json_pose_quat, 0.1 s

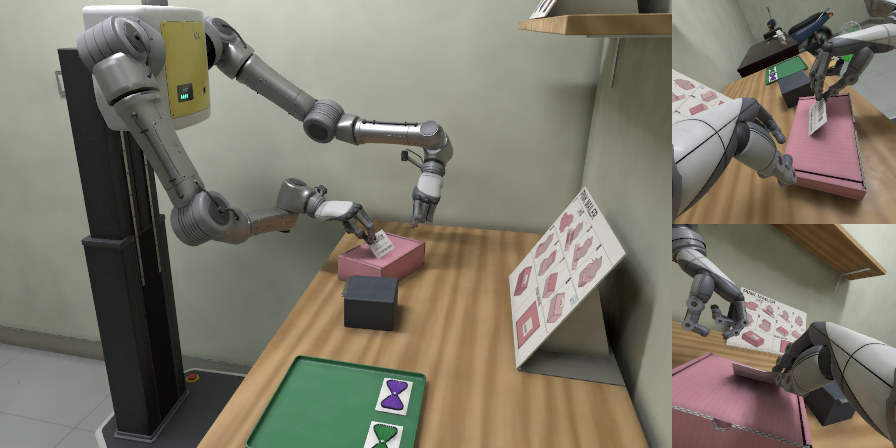R 575 20 915, 61 3 -79, 71 -46 54, 0, tips 18 44 133, 26 56 135, 7 57 135, -11 47 60. L 683 125 921, -23 -8 -97, -11 99 -5, 10, tips 17 -32 122, 18 -69 123, 7 -47 80, -11 -44 71. Base. Camera 764 -1250 1430, -20 92 -35, 98 21 -1
{"right": {"position": [0.575, 0.020, 0.915], "rotation": [0.158, 0.806, 0.494, 0.284], "gripper": 0.000, "thumb": [0.018, 0.044, 0.133], "index": [0.026, 0.056, 0.135], "middle": [0.007, 0.057, 0.135], "ring": [-0.011, 0.047, 0.060]}, "left": {"position": [0.683, 0.125, 0.921], "rotation": [0.120, 0.052, -0.991, 0.034], "gripper": 0.010, "thumb": [0.017, -0.032, 0.122], "index": [0.018, -0.069, 0.123], "middle": [0.007, -0.047, 0.080], "ring": [-0.011, -0.044, 0.071]}, "base": [0.000, 0.000, 0.000]}

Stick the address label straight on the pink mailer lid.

{"right": {"rotation": [0.158, 0.808, 0.492, 0.283], "thumb": [0.012, 0.058, 0.128], "index": [0.023, 0.046, 0.131], "middle": [0.007, 0.050, 0.132], "ring": [-0.011, 0.046, 0.060]}, "left": {"position": [0.683, 0.126, 0.921], "gripper": 0.009, "thumb": [0.017, -0.033, 0.122], "ring": [-0.011, -0.044, 0.072]}}
